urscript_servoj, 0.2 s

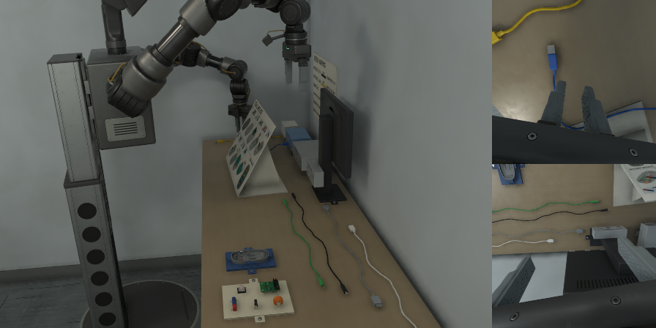R joints 139 19 -135 79 -77 49 136, 569 -285 452, 0 0 -100, 0 100 0, 110. L joints 92 46 -114 76 -68 7 -15, 567 445 91, 0 -1 -100, 70 -71 0, 23. Torso joints 726. Base. Camera 68 -1632 755, 22 90 -37, 97 -26 -4
servoj([2.4320, 0.3400, -2.3603, 1.3782, -1.3524, 0.8579, 2.3734]) # right
rq_move(0) # right
servoj([1.6073, 0.8066, -1.9905, 1.3242, -1.1882, 0.1221, -0.2566]) # left
rq_move(202) # left
set_torso([0.726])
set_base([0.000, 0.000, 0.0000])

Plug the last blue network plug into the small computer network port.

servoj([2.4360, 0.3430, -2.3575, 1.3849, -1.3535, 0.8568, 2.3767]) # right
servoj([1.6094, 0.8100, -1.9902, 1.3309, -1.1904, 0.1201, -0.2536]) # left
set_base([0.000, 0.000, -0.0003])
